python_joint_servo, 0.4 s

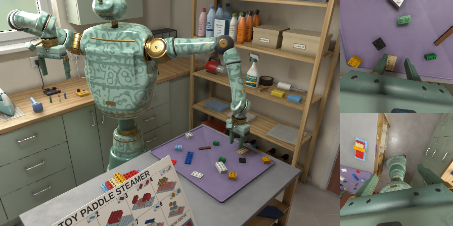R joints 126 25 -99 99 -96 111 -144, 403 -84 446, 0 0 -100, 0 -100 0, 110. L joints 38 106 -103 88 131 -32 -64, 100 663 67, 1 0 -100, -53 -85 0, 46. Torso joints 449. Base. Camera 1313 772 838, -83 -31 -45, -35 94 -1
right.servo_j([2.193, 0.442, -1.734, 1.729, -1.673, 1.932, -2.521])
right.gripper.move(0.110)
left.servo_j([0.667, 1.845, -1.794, 1.540, 2.290, -0.551, -1.117])
left.gripper.move(0.046)
torso.move(0.449)
base.move(0.000, 0.000, 0.000)

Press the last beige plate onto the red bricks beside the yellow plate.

left.servo_j([0.815, 1.797, -2.008, 1.355, 2.557, -0.583, -1.419])
